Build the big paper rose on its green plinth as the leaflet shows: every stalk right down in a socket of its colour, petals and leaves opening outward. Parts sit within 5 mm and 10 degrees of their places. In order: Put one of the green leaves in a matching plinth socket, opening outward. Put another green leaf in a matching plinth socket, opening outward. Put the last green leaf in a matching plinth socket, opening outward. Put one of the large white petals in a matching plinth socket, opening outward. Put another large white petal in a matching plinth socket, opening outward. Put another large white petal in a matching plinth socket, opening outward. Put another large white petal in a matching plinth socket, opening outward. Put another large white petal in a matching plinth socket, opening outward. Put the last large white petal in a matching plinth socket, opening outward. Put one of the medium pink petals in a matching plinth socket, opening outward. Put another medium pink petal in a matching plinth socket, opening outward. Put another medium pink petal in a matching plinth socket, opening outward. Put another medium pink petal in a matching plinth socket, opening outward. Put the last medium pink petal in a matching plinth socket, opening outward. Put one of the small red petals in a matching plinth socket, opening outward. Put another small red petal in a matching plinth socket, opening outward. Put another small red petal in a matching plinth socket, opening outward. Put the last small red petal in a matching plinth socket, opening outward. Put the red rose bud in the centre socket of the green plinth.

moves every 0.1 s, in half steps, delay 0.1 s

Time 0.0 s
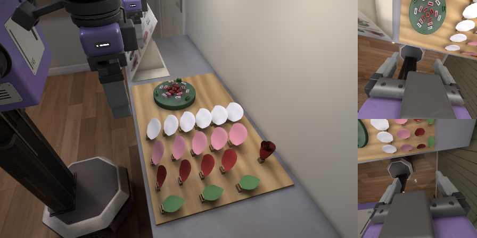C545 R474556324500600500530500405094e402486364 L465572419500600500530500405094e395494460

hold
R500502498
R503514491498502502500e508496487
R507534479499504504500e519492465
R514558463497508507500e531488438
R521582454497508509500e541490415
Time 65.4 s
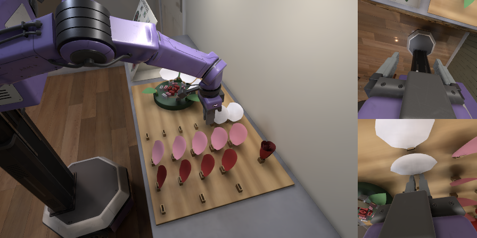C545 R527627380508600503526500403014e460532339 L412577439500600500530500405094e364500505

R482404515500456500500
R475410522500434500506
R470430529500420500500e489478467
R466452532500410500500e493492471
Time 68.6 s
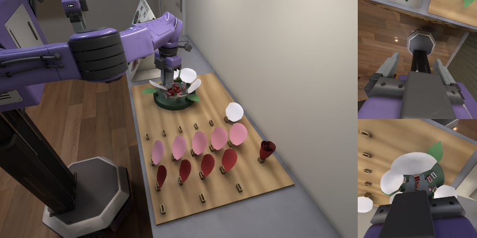C545 R488616415492599492429500570013e463545342 L412577439500600500530500405094e364500505

R500514500496500503500
R500528500493498505500
R498540500493498507500
R500538500496500503500
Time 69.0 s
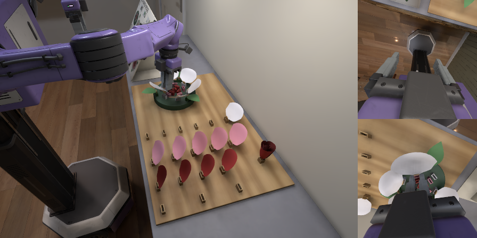C545 R488620415490599489428500570013e463547345 L412577439500600500530500405094e364500505

R500532498509500491500
R500524498517500481500
R500512500518500483500
R500504500511500490500
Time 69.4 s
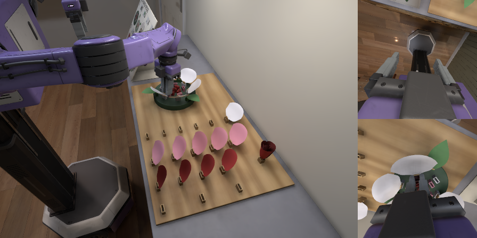C545 R488624415497600496428501570013e463548340 L412577439500600500530500405094e364500505

hold
hold
hold
R500502500
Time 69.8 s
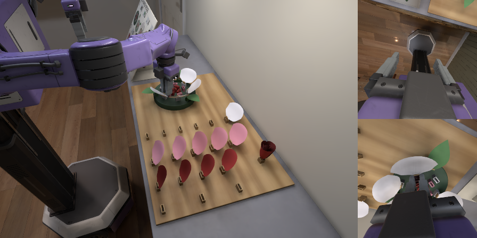C545 R488624415498600497428501570013e463548339 L412577439500600500530500405094e364500505

R500500500500500500510
R500500500500500500508
hold
hold
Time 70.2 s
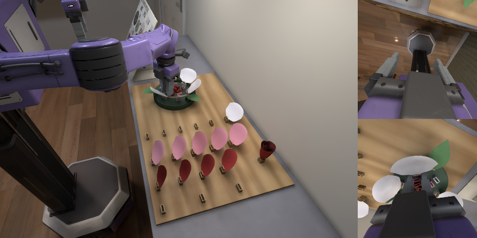C545 R488625415498600497428500570021e463548339 L412577439500600500530500405094e364500505

R500496500
R502486502
R507472503500504500500
R516450498500526500500e497476496
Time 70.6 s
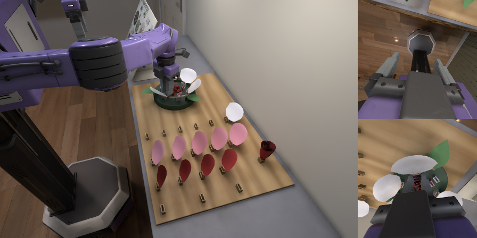C545 R489622415498600497429500570021e463547339 L412577439500600500530500405094e364500505

R526434488500552500500e496468490
R537436478500576500500
R540452473500586502500
R544470471500590502500
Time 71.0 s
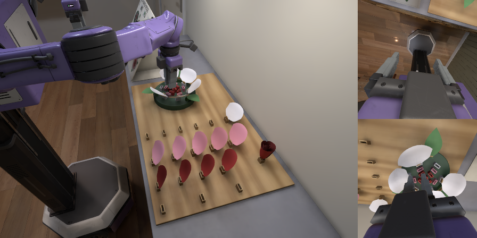C545 R494612412497600499460500591021e462541338 L412577439500600500530500405094e364499505

R544480473500592502500
R544486473500592500500e497484496
R542490473498592500500
R544492473500590500500
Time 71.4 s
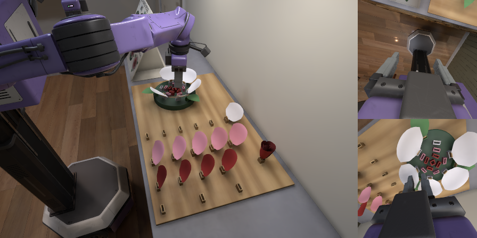C545 R502609407496600501514500599021e461538336 L412577439500600500530500405094e364500505

R542494473500590500500
R544496473500590500500
R544498473500592500500e498492502
R544500473500592500500e498494502
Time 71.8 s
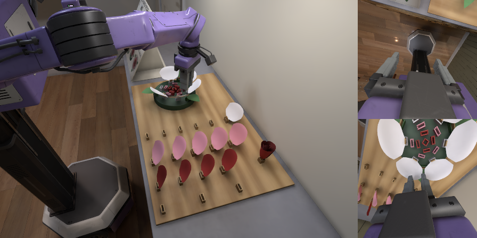C545 R509609403497600503564500577021e460535337 L412577439500600500530500405094e364500505

R544502473500592500500e498496502
R544502473500590500500e499496506
R544506473500590500500
R544508473500590500500
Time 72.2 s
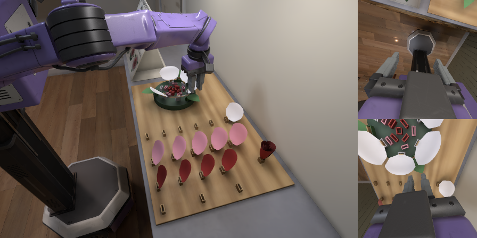C545 R517609398499600504595500532021e460535338 L412577439500600500530500405094e364500505

R546510472500592500500
R546512472500592500500
R546514472502592500500
R544516473500590500500e502514516
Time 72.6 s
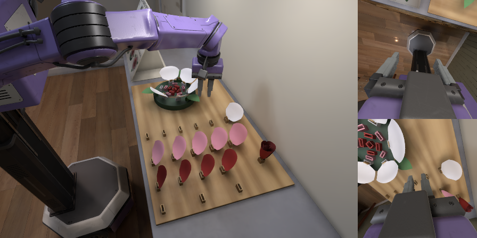C545 R525611393501600505597500478021e460535341 L412577439500600500530500405094e364500505

R544518471500590498500e504518515
R544522471500590498500
R544528471500592498500
R544536471500592500500
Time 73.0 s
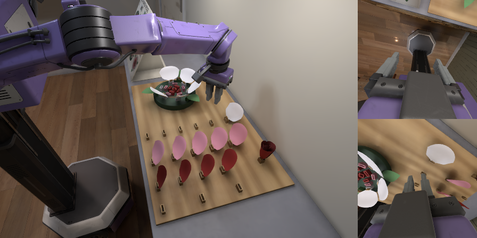C545 R533615388504600504572500430021e461538344 L412577439500600500530500405094e364500505

R542544473500588500500
R537554476500574498500
R527558482500554498500
R517544489500532498500
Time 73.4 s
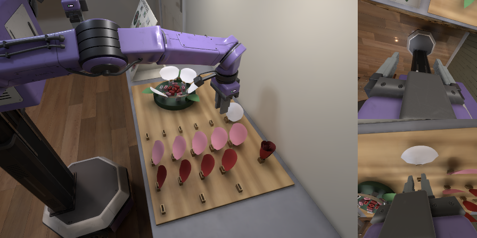C545 R539623384505600501532500405021e462548350 L412577439500600500530500405094e364500505

hold
R502506500
hold
hold
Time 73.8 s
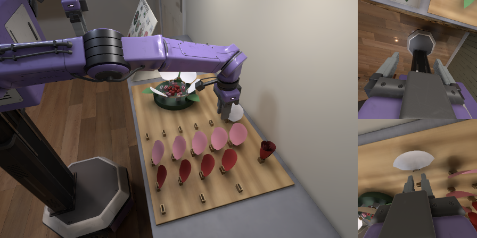C545 R540626384505600501526500403021e462551351 L412577439500600500530500405094e364500505

R502518502
R506532501500498500497
R509534503
R510520502
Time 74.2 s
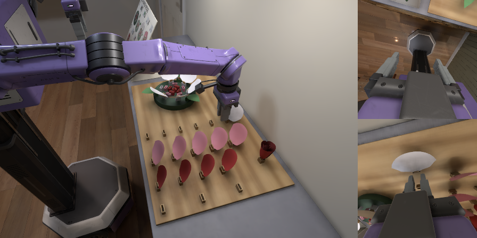C545 R541630384505600501527500404018e462556354 L412577439500600500530500405094e364500505

hold
hold
hold
R502500500500500500496
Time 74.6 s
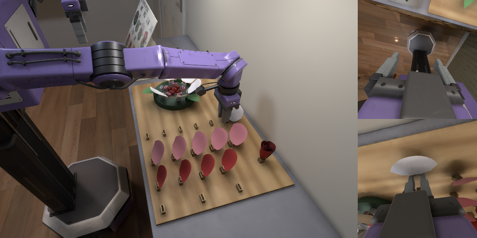C545 R541631384505600501527500404018e461559356 L412577439500600500530500405094e364500505

hold
R502500500500500500496
hold
R502500500500500500496
